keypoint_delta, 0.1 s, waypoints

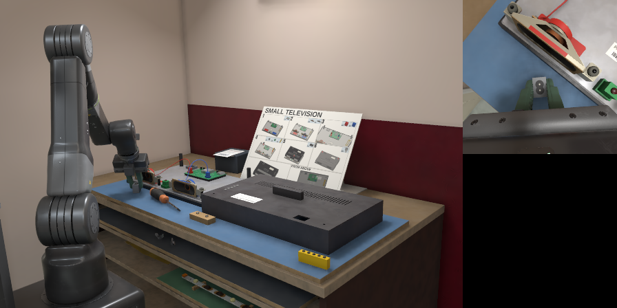R -351 441 1488, 1 91 42, 100 0 -3, 21. Base. Camera 482, -1 23 97, 100 4 0

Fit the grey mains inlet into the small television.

R501480502521500499480500499 B500500500
